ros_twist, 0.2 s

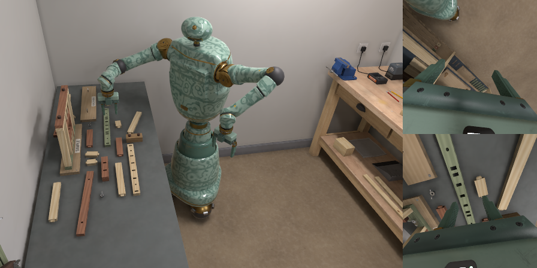R 521 -241 940, -1 0 -100, -81 59 1, 56. L 310 422 929, 0 0 -100, 0 100 0, 110. Base. Camera 1452 1150 2021, -64 -49 -60, -65 76 7

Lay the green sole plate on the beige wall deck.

right_twist: {linear: {x: 0.059, y: -0.045, z: -0.073}, angular: {x: 0.00, y: 0.00, z: 0.00}}
right_gripper: {position: 0.056}
left_twist: {linear: {x: 0.000, y: 0.000, z: 0.000}, angular: {x: 0.00, y: 0.00, z: 0.00}}
left_gripper: {position: 0.110}
cmd_vel: {linear: {x: 0.000, y: 0.000}, angular: {z: 0.00}}
